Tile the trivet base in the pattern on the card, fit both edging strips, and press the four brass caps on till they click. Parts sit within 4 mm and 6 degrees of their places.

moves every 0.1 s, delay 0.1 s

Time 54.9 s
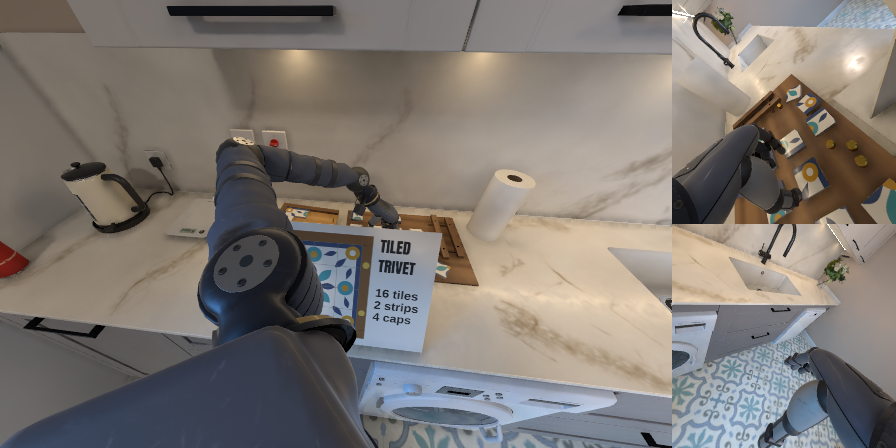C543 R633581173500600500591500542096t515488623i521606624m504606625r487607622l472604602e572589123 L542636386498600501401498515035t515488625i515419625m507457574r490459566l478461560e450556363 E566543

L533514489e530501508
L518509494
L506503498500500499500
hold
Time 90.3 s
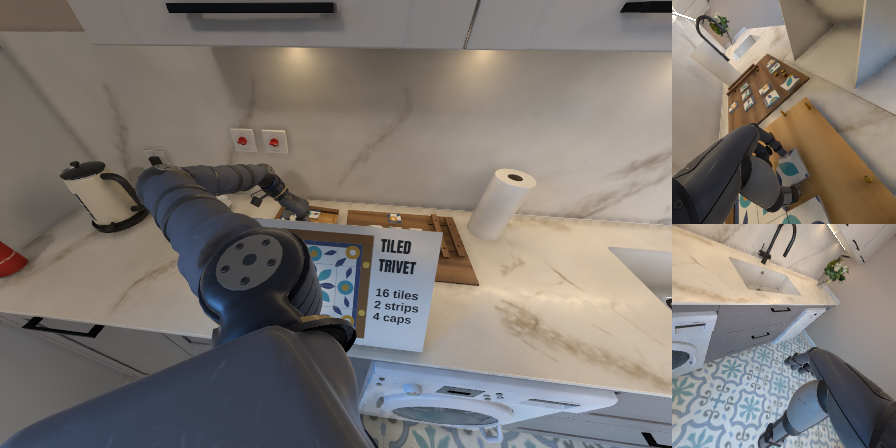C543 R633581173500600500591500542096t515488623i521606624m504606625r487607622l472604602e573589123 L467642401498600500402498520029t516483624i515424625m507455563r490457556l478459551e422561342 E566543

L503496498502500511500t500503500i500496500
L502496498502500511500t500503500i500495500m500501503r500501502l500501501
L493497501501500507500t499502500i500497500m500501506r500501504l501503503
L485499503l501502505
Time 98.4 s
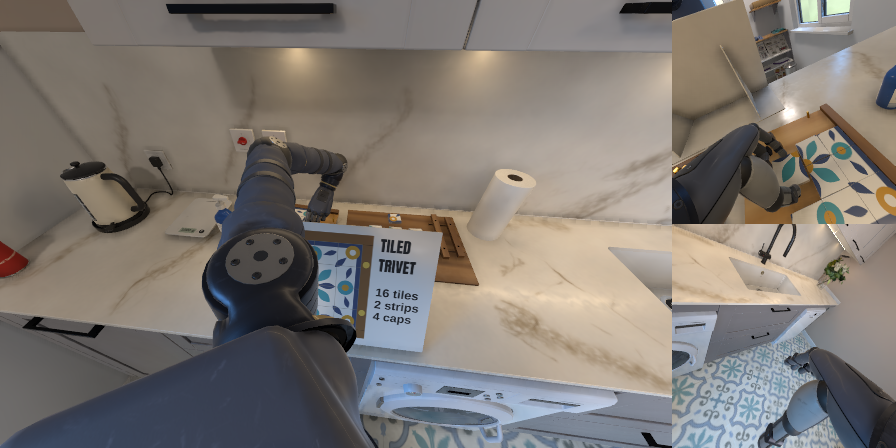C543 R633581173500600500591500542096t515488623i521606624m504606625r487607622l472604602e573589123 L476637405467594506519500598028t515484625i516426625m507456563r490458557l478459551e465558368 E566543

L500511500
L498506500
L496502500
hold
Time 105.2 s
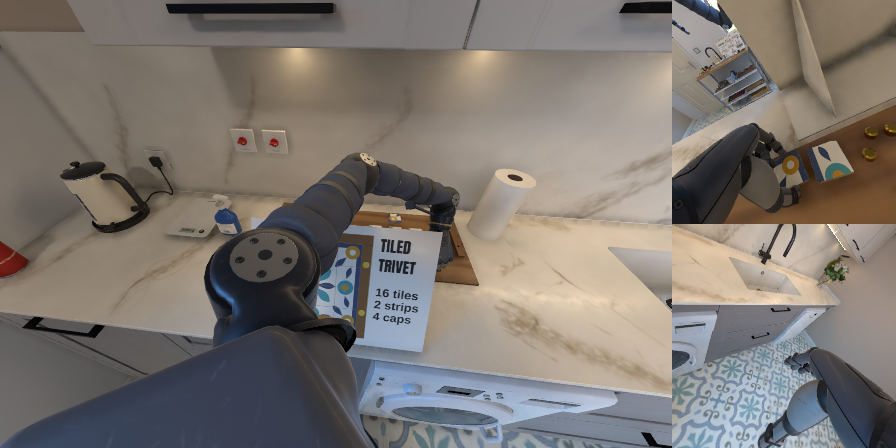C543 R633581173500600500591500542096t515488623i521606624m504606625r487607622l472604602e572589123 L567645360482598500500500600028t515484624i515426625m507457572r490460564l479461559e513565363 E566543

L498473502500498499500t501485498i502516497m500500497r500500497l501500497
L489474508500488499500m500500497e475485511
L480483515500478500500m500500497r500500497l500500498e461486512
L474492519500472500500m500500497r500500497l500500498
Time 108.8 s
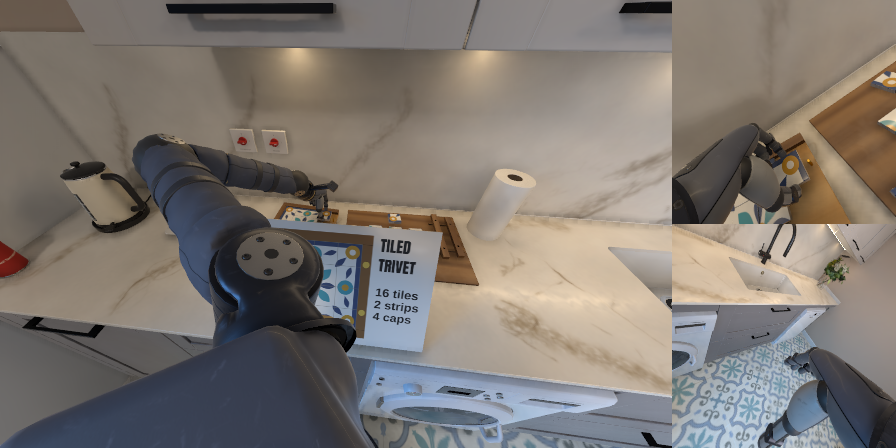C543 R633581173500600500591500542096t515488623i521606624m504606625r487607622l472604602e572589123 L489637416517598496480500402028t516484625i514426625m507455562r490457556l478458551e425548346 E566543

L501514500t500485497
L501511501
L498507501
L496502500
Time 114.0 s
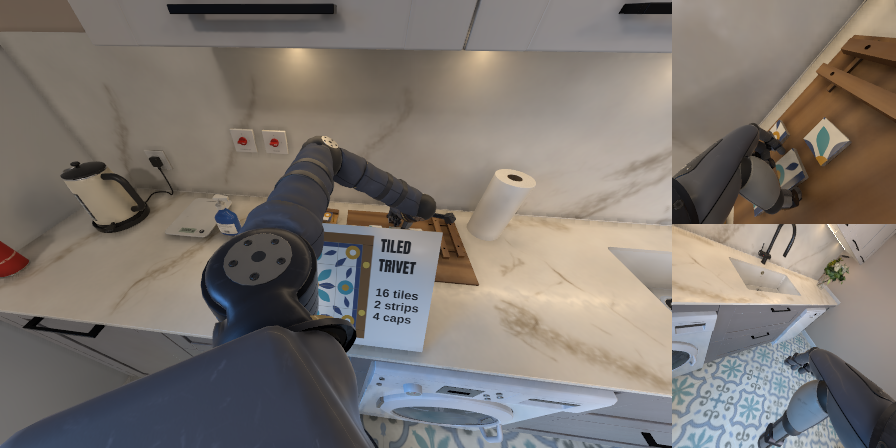C543 R633581174500600500591500542096t515488623i521606624m504606625r487607622l472604602e573589123 L556645402480598503488500401034t515487624i515419626m506457574r490460566l478461560e492558369 E566543

Lt500496500i500504500
Lt500495500i500505500
hold
Lt500496500i500505500
Lt500496500i500506500
hold
Li501504500
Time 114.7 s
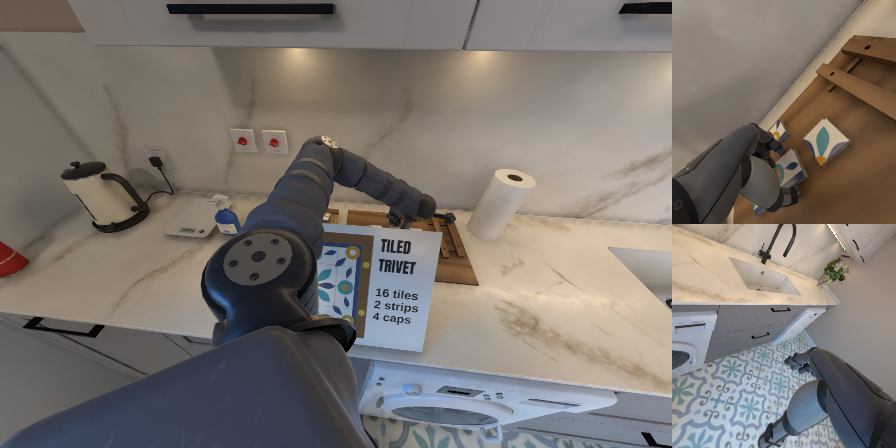C543 R633581174500600500591500542096t515488623i521606624m504606625r487607622l472604602e572589123 L556644402480598503488500401029t515484624i514422626m506457574r490460566l478461560e492558369 E566543

Lt501492499i502509499m500500498r500499498l501499498
Lt501486497i502515497m500500497r500500497
Lm500500497l501499497
L499499500t501485498i502517497m500500497r500500497
L499488500i502516497m500500497r500500497l501500498
L497476501500499500500m500500497r500500497l500500498
L487475501500491500500m500500497r500500497l500500498
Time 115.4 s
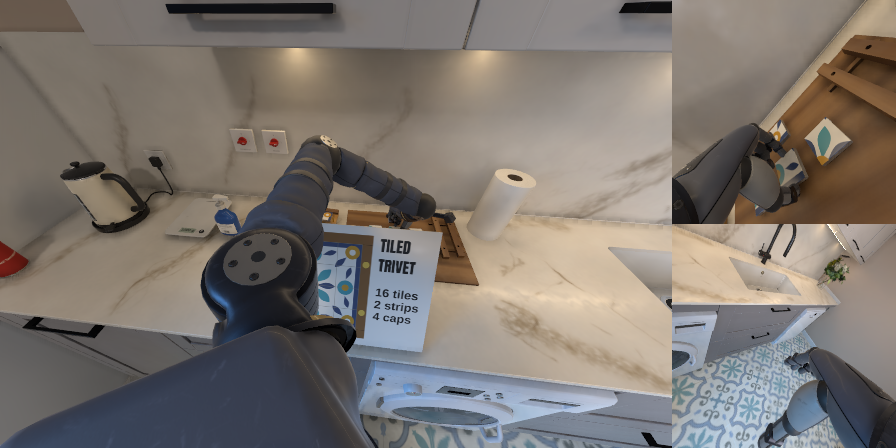C543 R633581173500600500591500542096t515488623i521606624m504606625r487607622l472604602e572589123 L556643402479598503488500401027t515483624i515425625m506457570r490460562l479460556e491557369 E566543

L474481503500482500500
L465490504499476500500m500500497r500499497l500499498
L462496505499473501500e487497501
L461500505500473501500t502484497m500500497r500499498l500499498e489497501
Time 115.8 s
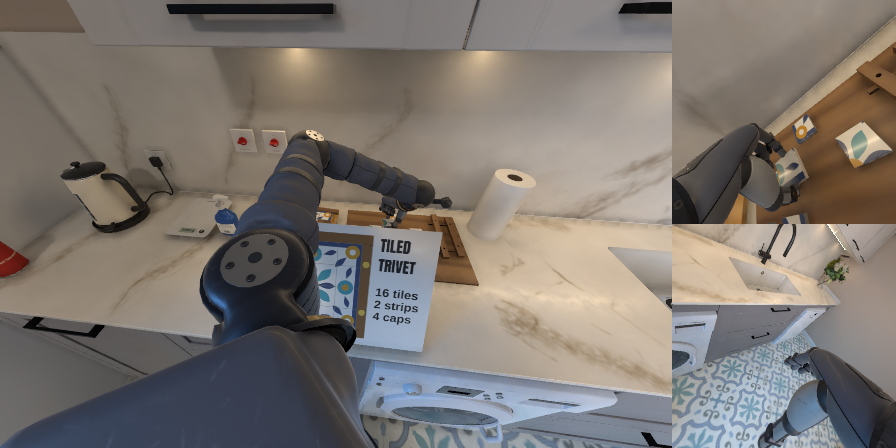C543 R633581174500600500591500542096t515488623i521606624m504606625r487607622l472604602e572589123 L549635403480598499506500400027t515483625i515425625m506457567r490460559l479460554e484555370 E566543

L462500505500473501500
L462500504500473500500
L461500504500473500500i501515497m500499499r500499499l500499499
L460500505500473501500
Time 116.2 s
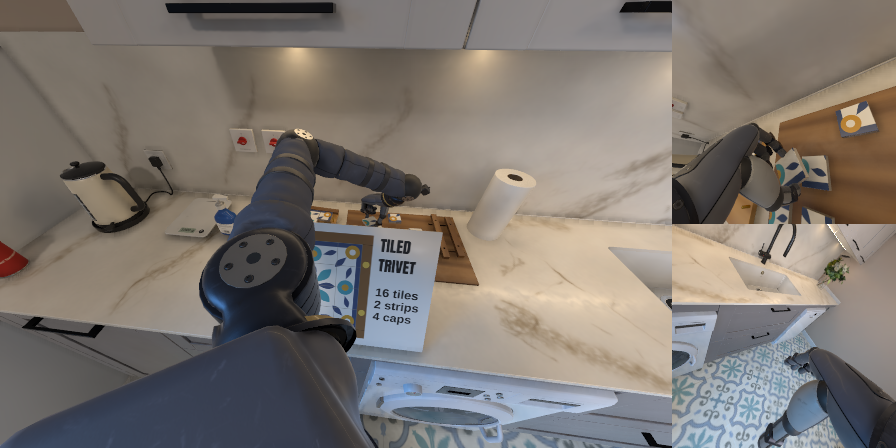C543 R633581173500600500591500542096t515488623i521606624m504606625r487607622l472604602e572589123 L530634404482598490549500413026t515482625i515425625m506457563r490459557l478459552e478555369 E566543

L461500505500473501500
L461500504500473501500m500499500r499499499
L461500504499473500500
L460501504500473500500
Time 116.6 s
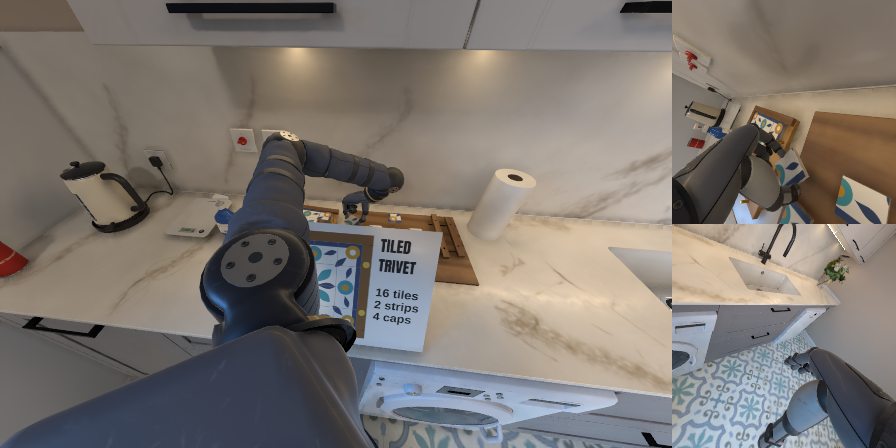C543 R633581173500600500591500542096t515488623i521606624m504606625r487607622l472604602e573589123 L513635405487598484579500439027t516482625i514425625m506455563r490458556l478458551e471556369 E566543

L458502505500474500500
L461503504500478500500
L468504503500482500500
L482503502500490501500
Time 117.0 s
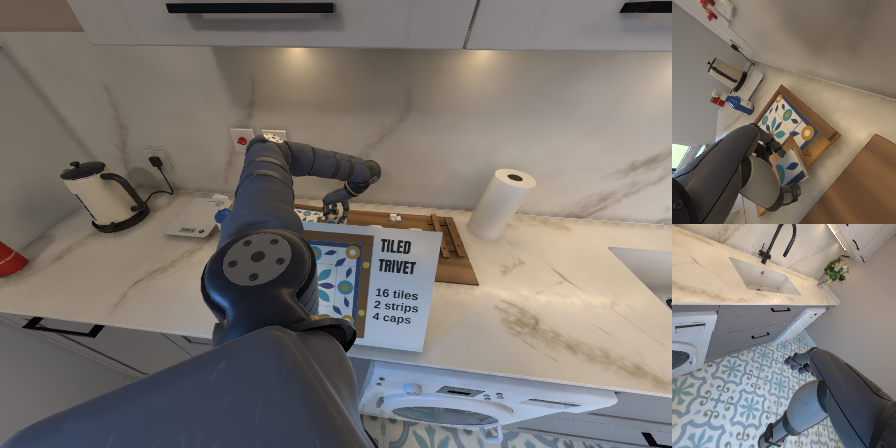C543 R633581173500600500591500542096t515488623i521606624m504606625r487607622l472604602e573589123 L497635407495598480596500472027t516482625i514425625m506455563r489457556l478458551e463556367 E566543

L494501501t500484497
hold
hold
L500506500500501500500
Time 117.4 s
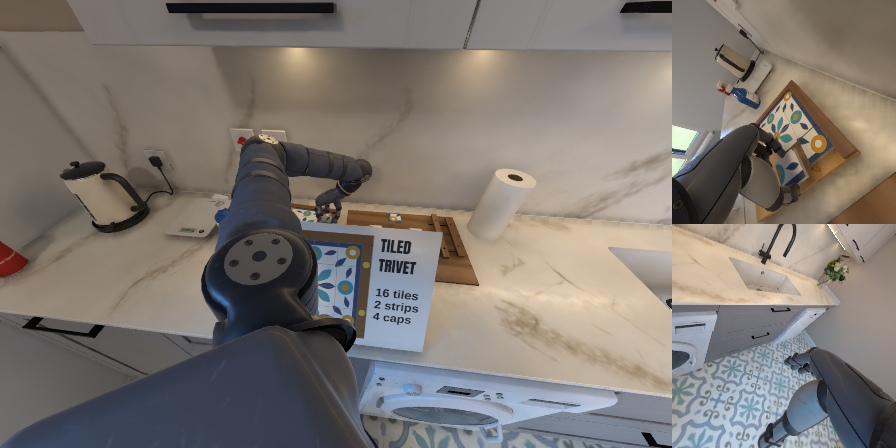C543 R633581173500600500591500542096t515488623i521606624m504606625r487607622l472604602e572589123 L492636407496598480598500480027t515482625i514425625m506455563r489457556l478458551e461557367 E566543

L499513500500502500500
L499514500
L501511500
L501506501
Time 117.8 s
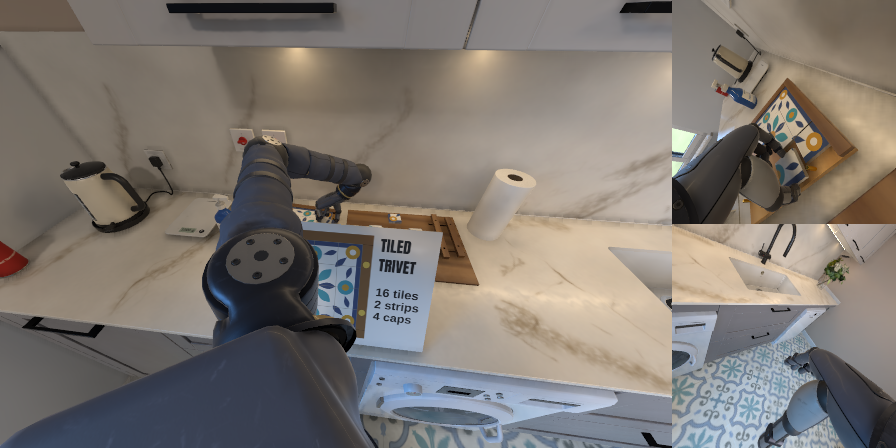C543 R633581173500600500591500542096t515488623i521606624m504606625r487607622l472604602e573589123 L492640407495598480598500479027t515482625i514425625m506455563r489457556l478458551e463557367 E566543

L501502503
hold
L500500501
hold
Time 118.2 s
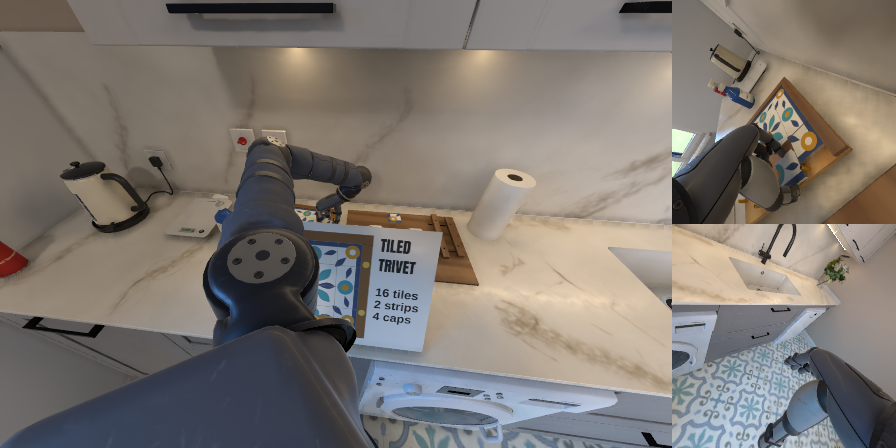C543 R633581173500600500591500542096t515488623i521606624m504606625r487607622l472604602e572589123 L492642408495598480598500479027t515482625i514425625m506455563r489457556l478458551e464558367 E566543

hold
L500500500500500501500t500492499i501508499
L500499500500500503500t501500500i500501500
L501497499501500506500t500501500i500498500
L502496499502500509500t500502500i500497500e514498503
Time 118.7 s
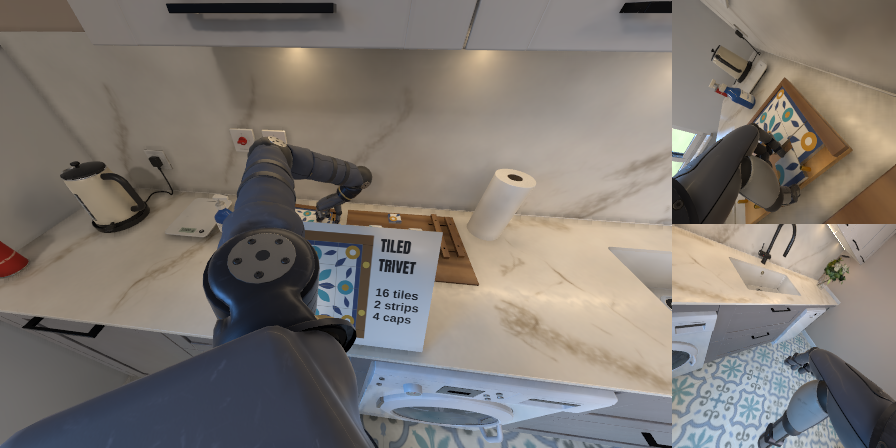C543 R633581173500600500591500542096t515488623i521606624m504606625r487607622l472604602e573589123 L492642408493598480598502479029t515483625i514424625m506455563r489457556l478458551e465558368 E566543

L502495499503500511500t500503500i500496500
L502495499503500511500t500505500i500496500m500501503r500501502l500501501
L493498501t500503500m500501507r501503503l501503503
L486500503i501499500m500502508r500502506l500501503
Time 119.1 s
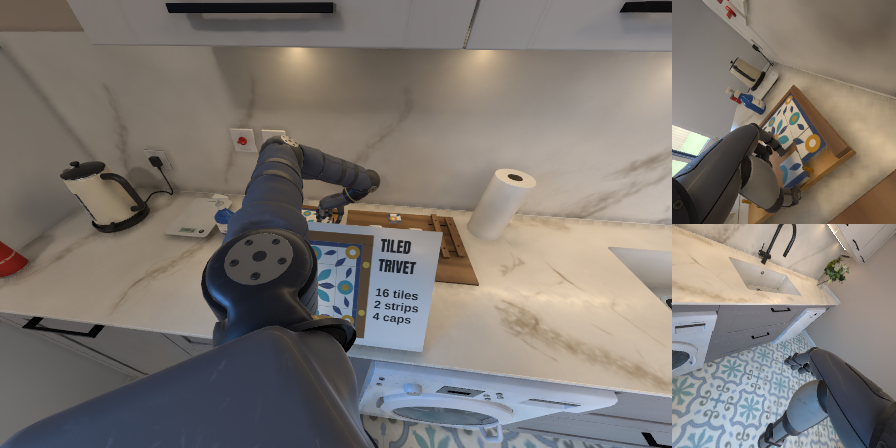C543 R633581173500600500591500542096t515488623i521606624m504606625r487607622l472604602e572589123 L492640408479596483596517479034t515487625i514420625m506455564r489458556l478458551e471558369 E566543

L484501503500500501500m500501507r500501504l501501505
L487500503l501501504
Lm500499503r500500502l501501504
L499500500r500500502
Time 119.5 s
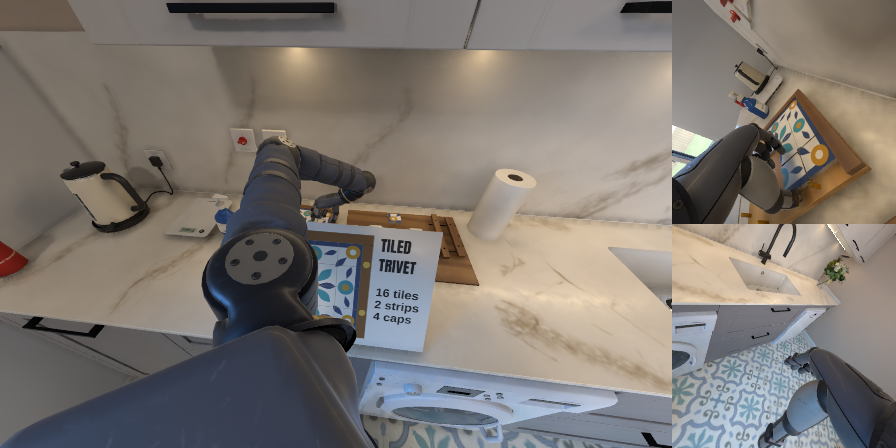C543 R633580173500600500591500542096t515488623i521606624m504606625r487607622l472604602e573589123 L487640409477596483596519479035t515488625i515419625m506457573r490460562l478460557e469558368 E566543

Lt500499500m500500501r500500502l500500502
Lr500500502
Lr500500502
L500497500r500500502
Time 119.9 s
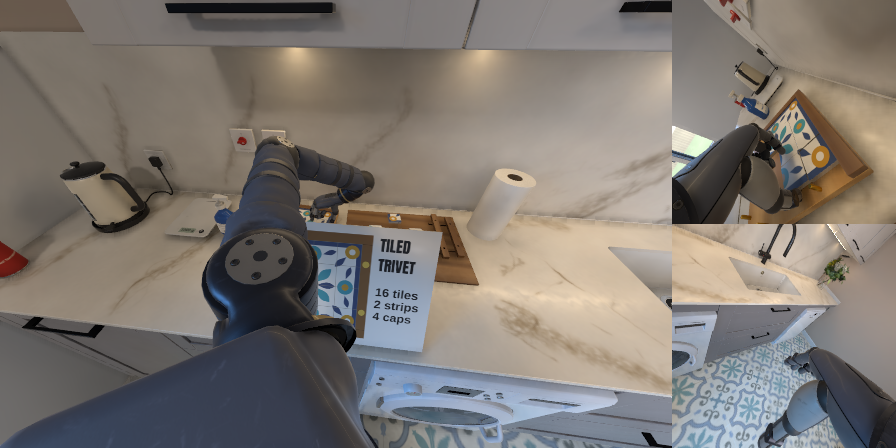C543 R633581173500600500591500542096t515488623i521606624m504606625r487607622l472604602e572589123 L486640409477596483596519479035t515488625i515419625m506457574r490460564l478461559e468558368 E566543

L502494500500501499500
L508488499500504499500
L516484498501508499500
L532488495502515497500
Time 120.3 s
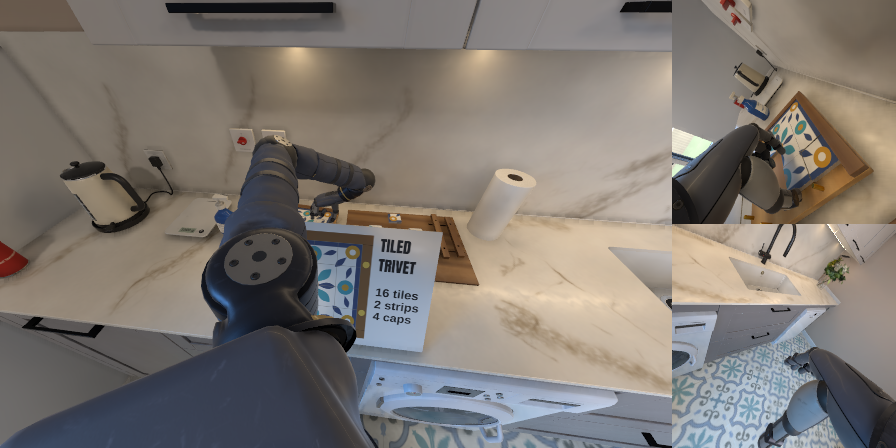C543 R633581173500600500591500542096t515488623i521606624m504606625r487607622l472604602e573589123 L487638409477596484596519478035t515488625i515419625m506457574r490460566l478461560e467557368 E566543

L545496493502522496500
L552500492501525496500
L552500493501525495500
L552500493501525494500e518495503
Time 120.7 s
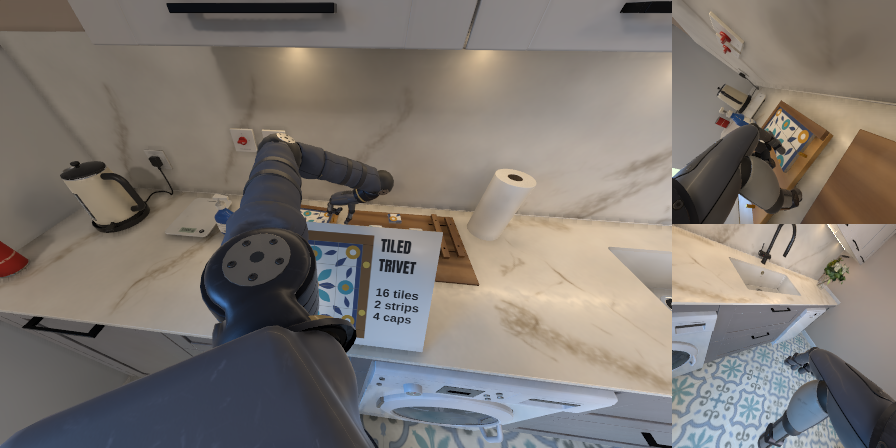C543 R633580173500600500591500542096t515488623i521606624m504606625r487607622l472604602e573589123 L505634407479597493586515451035t515488625i515419625m506457574r490460566l478461560e471557369 E566543

L551500493501526495500
L551499493500526495500
L551500493499525494500
L551500493499525494500
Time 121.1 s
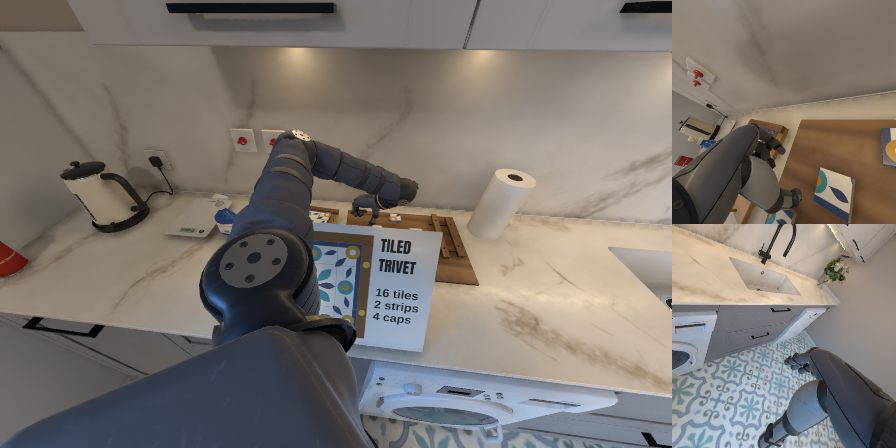C543 R633580173500600500591500542096t515488623i521606624m504606625r487607622l472604602e573589123 L524635405484599500566511426035t515488625i515419625m506457574r490460566l478461560e479555369 E566543

L551500493499526495500
L551500494498526495500e518497500
L551500494498525495500e520496499
L551503494498524495500
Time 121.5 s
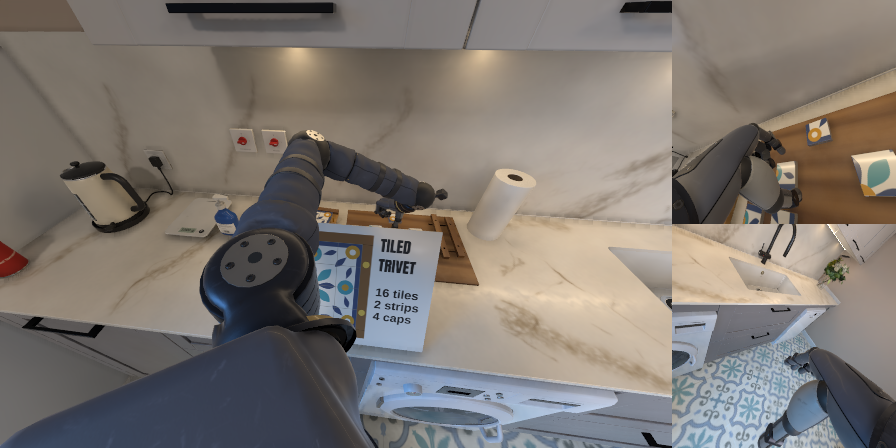C543 R633581173500600500591500542096t515488623i521606624m504606625r487607622l472604602e573589123 L549635402492600503530505405035t515488625i515419625m506457574r490460566l478461560e487555369 E566543

L549507495497522495500
L541511496498517496500
L530513497499511498500
L516509498499505499500
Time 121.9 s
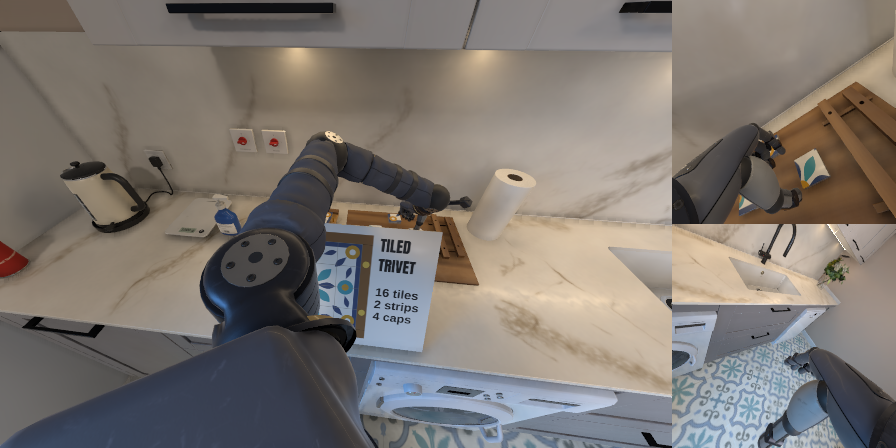C543 R633581174500600500591500542096t515488623i521606624m504606625r487607622l472604602e572589123 L568637400498600500501500400035t515488625i515419625m506457574r490460566l478461560e496556369 E566543

hold
L499500500500500499500
hold
hold
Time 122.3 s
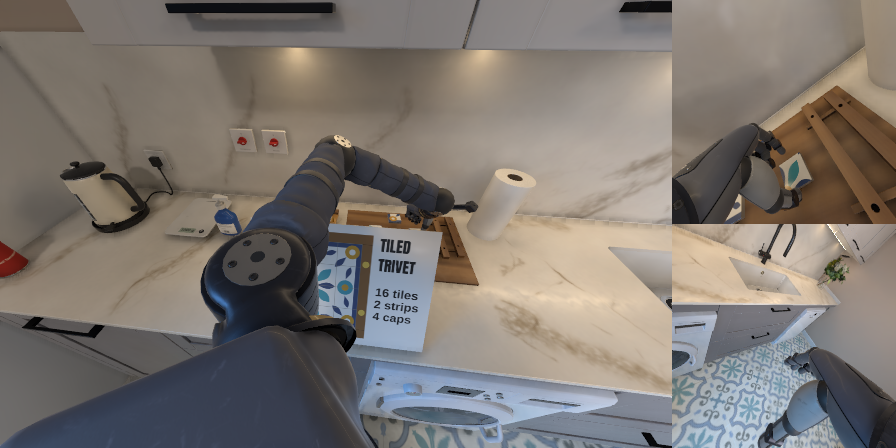C543 R633581173500600500591500542096t515488623i521606624m504606625r487607622l472604602e572589123 L574640400500600500494500400035t515488625i515419625m506457574r490460566l478461560e499557368 E566543

L500505501
L500510501
L499512500
L499510500
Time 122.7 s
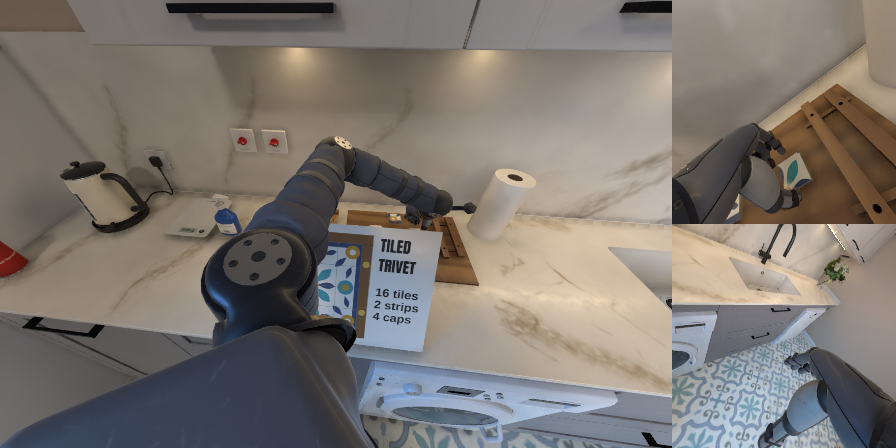C543 R633581173500600500591500542096t515488623i521606624m504606625r487607622l472604602e572589123 L574642400500600500494500400035t515488625i515419625m506457574r490460566l478461560e499558368 E566543

L500506500
L500502500
L500500500500501500500
Li500499500
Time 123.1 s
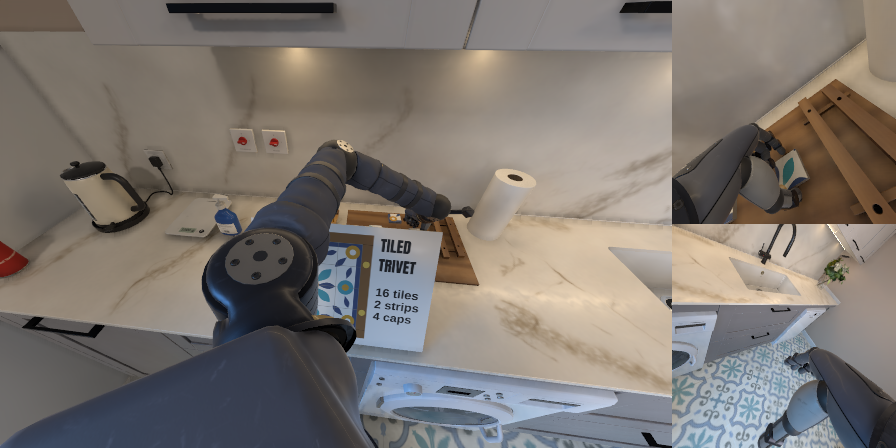C543 R633581173500600500591500542096t515488623i521606624m504606625r487607622l472604602e573589123 L574644400500600500494500400035t515488625i515419625m506457574r490460566l478461560e500559368 E566543

hold
Lt500496500i500504500
Lt500495500i500505500
Li500505500
Lt500496500i500505500
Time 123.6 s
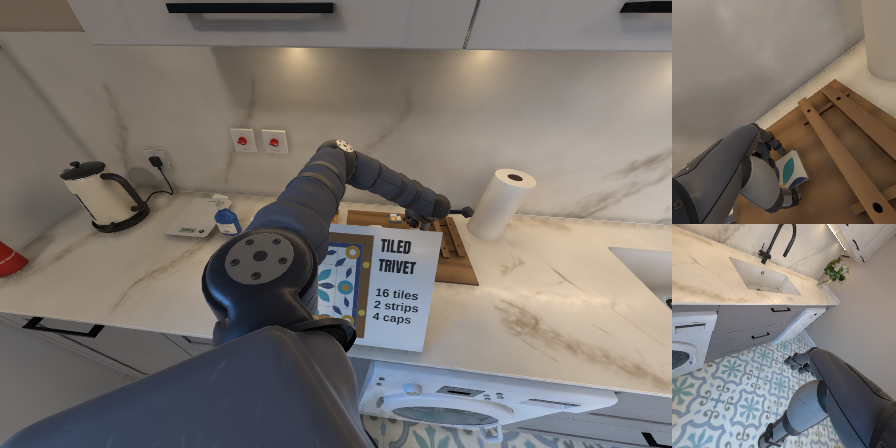C543 R633581173500600500591500542096t515488623i521606624m504606625r487607622l472604602e573589123 L574644400500600500494500400033t515486625i515420625m506457574r490460566l478461560e500559368 E566543

Lt500500499i500505500
Lt500498500i500503500
Lt501492499i501508499m500500498r500499498l501500498
Lt501485498i501512498m500500497r500500497
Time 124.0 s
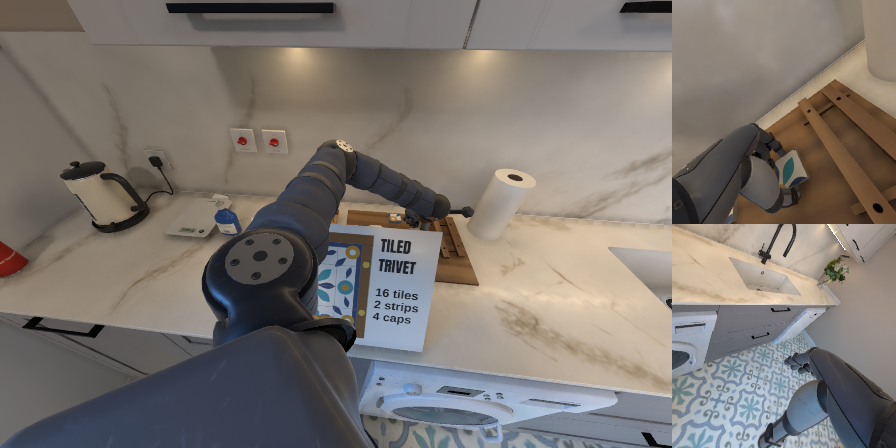C543 R633581173500600500591500542096t515488623i521606624m504606625r487607622l472604602e573589123 L574644400500600500494500400029t515485624i515424626m506457574r490460566l478461560e500559368 E566543

L500498500i502514498m500500497r500500497l501500497
L500487500t501484497i502516497m500500497r500500497e498492501
L497475500500501500500m500500497r500500497l501500497e490486503
L481475500500510500500m500500497r500500497e468486506
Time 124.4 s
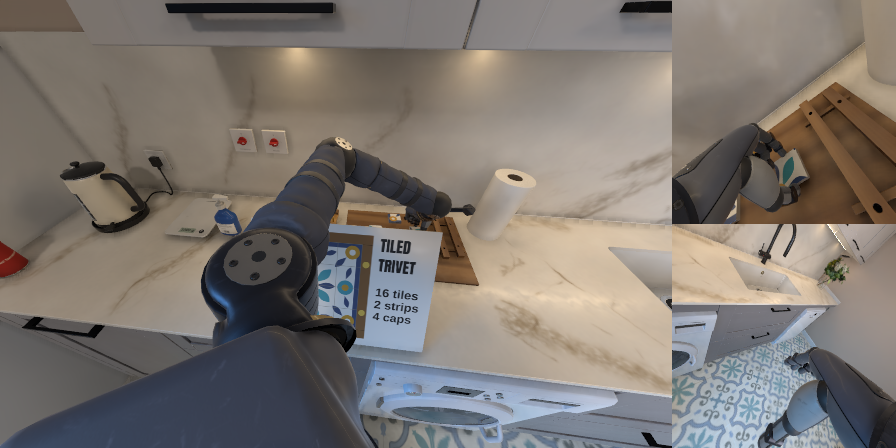C543 R633581173500600500591500542096t515488623i521606624m504606625r487607622l472604602e572589123 L574641400500600500493500400026t515482624i515425625m506457570r490460562l479461556e499558368 E566543

L463482500500519500500m500500497r500500497l500500498
L450490500500525500500m500500497r500499497l500500498
L446497499500528500500
L447500499499528500500m500500497r500499498l500499498
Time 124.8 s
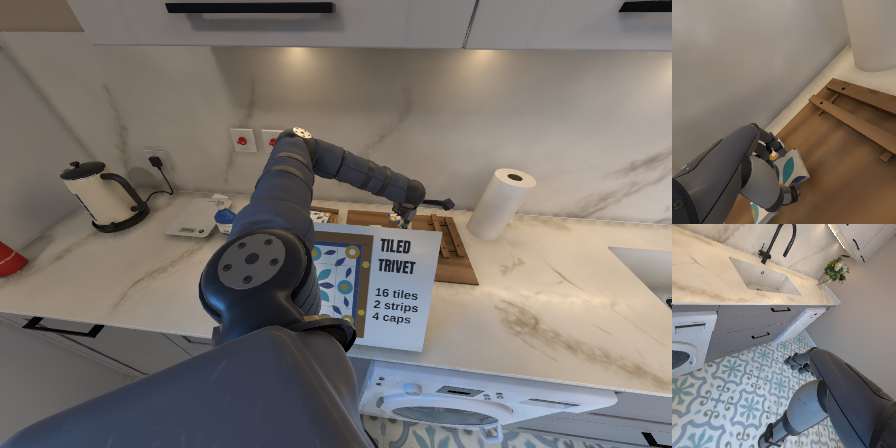C543 R633580173500600501591500542096t515488623i521606624m504606625r487607622l472604602e573589123 L558634400500600500465500406026t515482624i515425625m506457566r490460559l479461553e479554369 E566543

L449500499499528500500
L449500499500528500500
L449500499500528500500m500499499r500499499l500499499
L452500499499526500500
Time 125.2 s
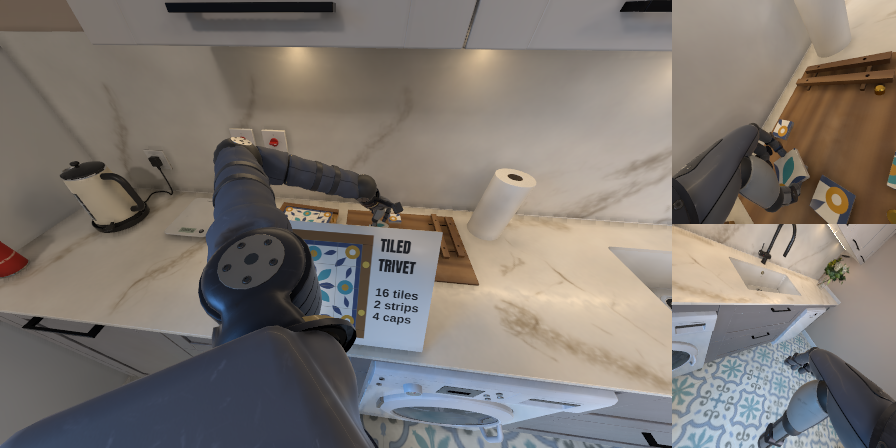C543 R633581173500600501591500542096t515488623i521606624m504606625r487607622l472604602e572589123 L536634399499600500431500428026t515482624i515425625m506457564r490459557l479460552e449556362 E566543

L456500499499523500500e466494480
Re499499501 L459500500500522500500m500499499r499499499l500499499e474490483
L461500501500522500500
L462500501500521500500
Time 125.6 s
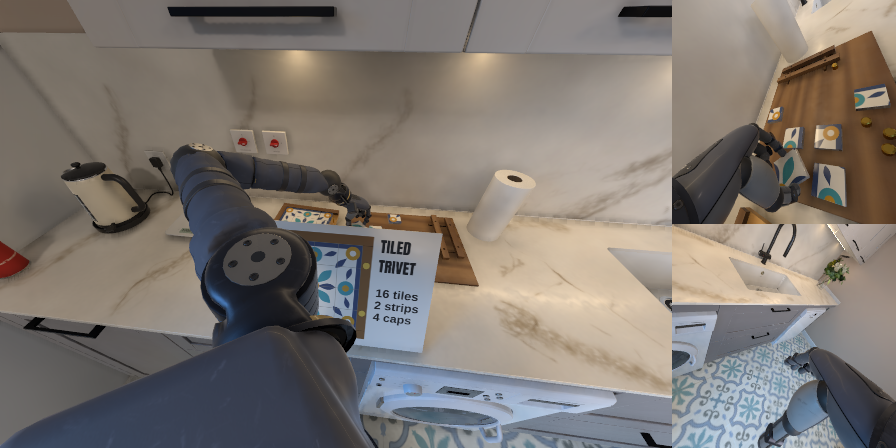C543 R633581173500600500591500542096t515488623i521606624m504606625r487607622l472604602e572589123 L517635398500600500411500455027t515482624i515425625m506455563r490458556l478458551e434555353 E566543

L458499500500523500500
L452500499500527500500
L448501498499528499500
L447502498499528499500
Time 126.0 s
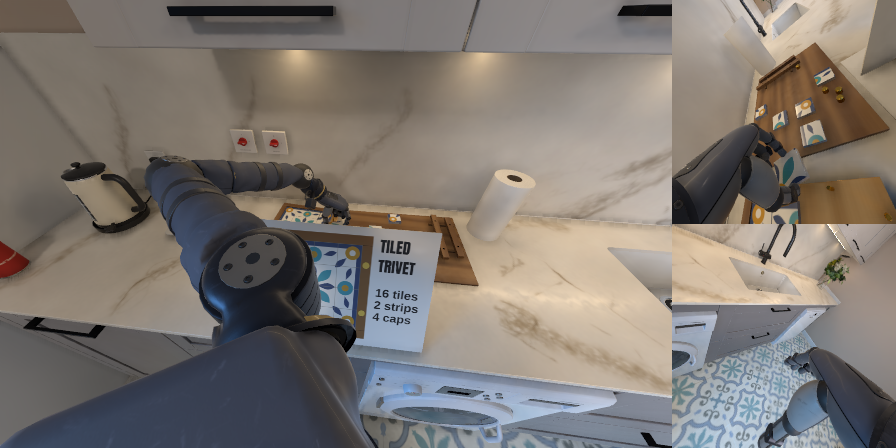C543 R633581173500600500591500542096t515488623i521606624m504606625r487607622l472604602e572590123 L498635398500600500401500489027t515482624i515425625m506455562r490458556l478458551e425558345 E566543

L453503499500523500500
L461505499500517501500e496508495
L475505499499510501500e498506497
L489502500
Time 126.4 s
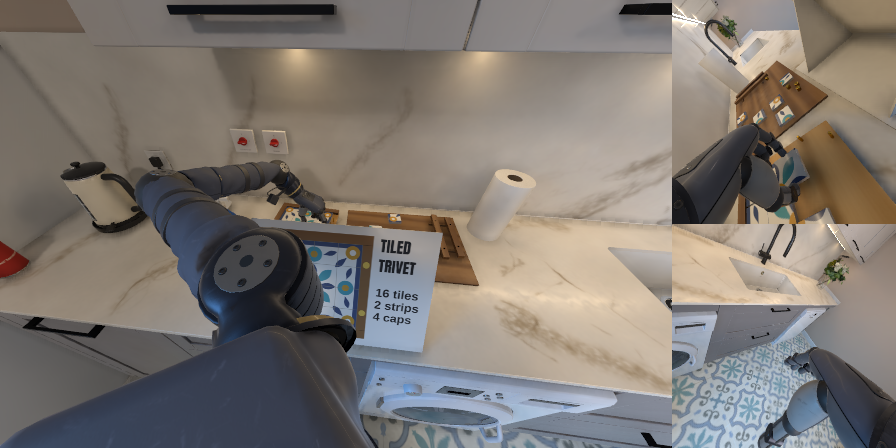C543 R633581173500600500591500542096t515488623i521606624m504606625r487607622l472604602e572589123 L481636398501600500401501517027t515482624i515425625m506455562r490458556l478458551e421563341 E566543

L498500500500501501500
hold
hold
L500505500
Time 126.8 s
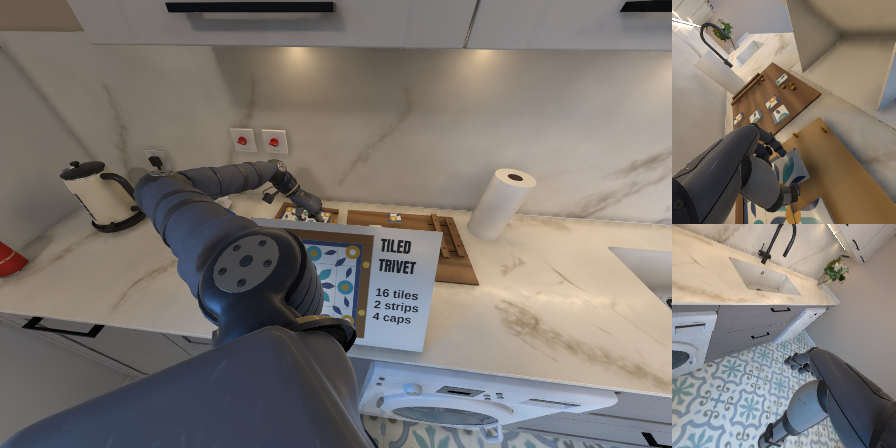C543 R633580173500600500591500542096t515488623i521606624m504606625r487607622l472604602e573589123 L478636397500600500402500520027t515482624i515425625m506455562r490458556l478458551e421563340 E566543

L499511501500499500500
L499514501
L500512500
L501508501
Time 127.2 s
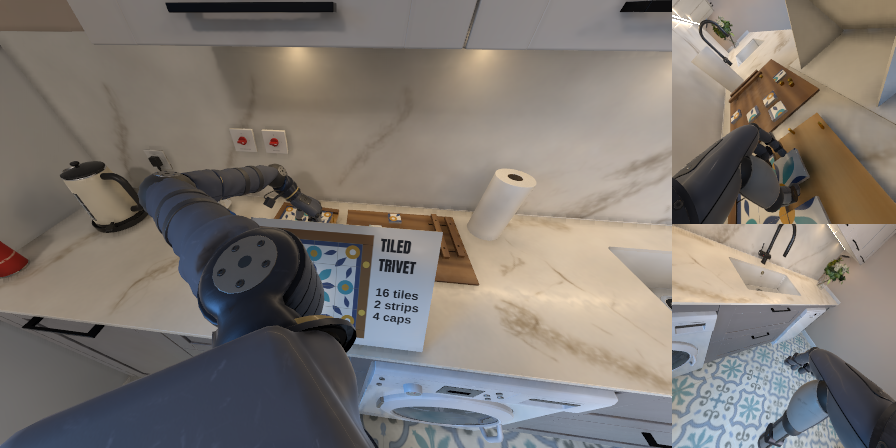C543 R633580173500600500591500542096t515488623i521606624m504606625r487607622l472604602e573589123 L478640398500600500402500519027t515482624i515425625m506455562r490458556l478458551e421564341 E566543

L501503503
hold
L500500501
hold
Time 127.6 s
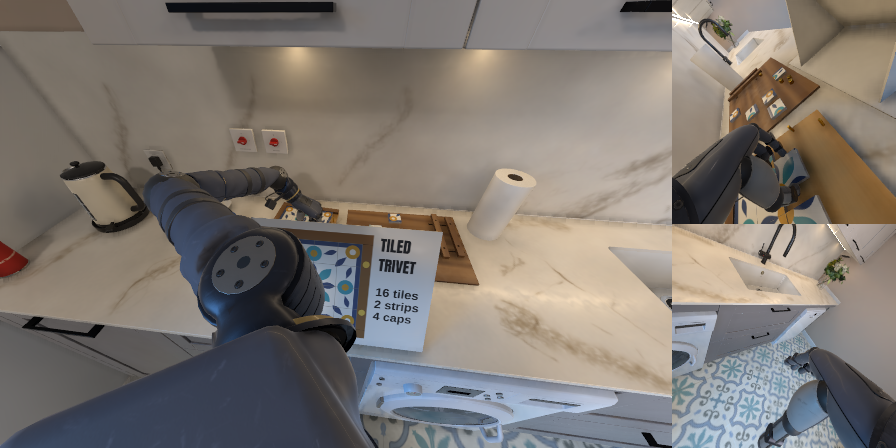C543 R633580173500600500591500542096t515488623i521606624m504606625r487607622l472604602e573589123 L478642399500600500402500519027t515482624i515425625m506455562r490458556l478458551e422564342 E566543

hold
L500499500500500502500t501487498i501514497r500499500
L501498500501500504500t500494499i500506499
L502497499502500506500t500501500i500499500r500501500
L502496498502500508500t500502500i500498500r500501500
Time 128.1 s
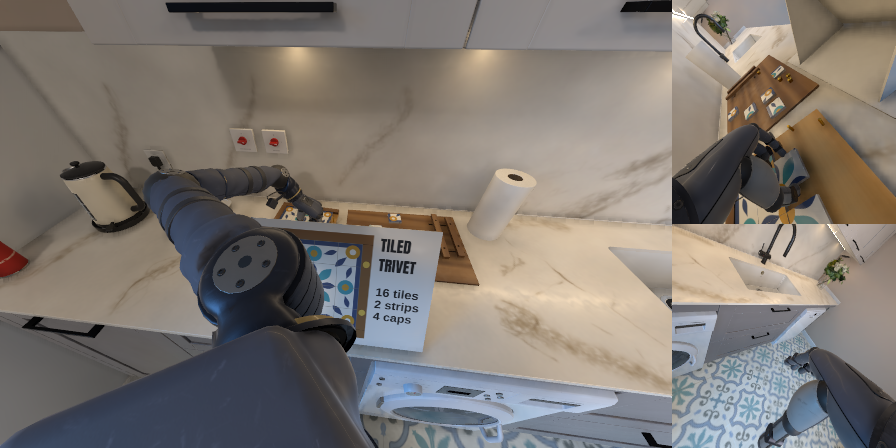C543 R633580173500600500591500542096t515488623i521606624m504606625r487607622l472604602e573589123 L478642399496600501402496519028t515483624i515424625m506455562r490457556l478458550e423563343 E566543

L503496498502500510500t500503500i500497500
L502496498502500511500t500503500i500496500
L494497500501500507500t500503500m500501503r500501502l500501502
L485499503m500502507r500501503l501502505
